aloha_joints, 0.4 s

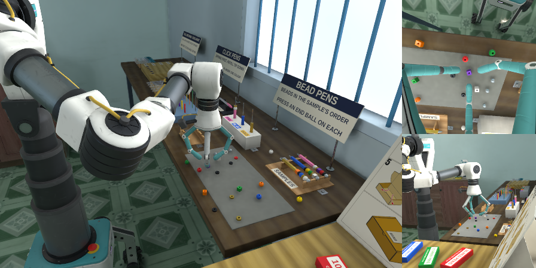R joints 54 43 -69 115 63 -96 -9, 513 -161 1, 0 0 -100, 26 96 0, 43, tips 0 -28 168, 24 14 168, -24 14 168. Torso joints 346. Base. Camera 332 -883 506, 19 87 -46, 98 -22 0
[0.946, 0.746, -1.198, 2.007, 1.092, -1.676, -0.158, 0.25, 0.000, -0.028, 0.168, 0.024, 0.014, 0.168, -0.024, 0.014, 0.168, 0.346, 0.000, 0.000, 0.000]

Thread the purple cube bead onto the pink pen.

[0.933, 0.740, -1.208, 1.988, 1.074, -1.657, -0.168, 0.19, 0.000, -0.022, 0.168, 0.020, 0.012, 0.168, -0.020, 0.011, 0.168, 0.346, 0.000, 0.000, 0.000]
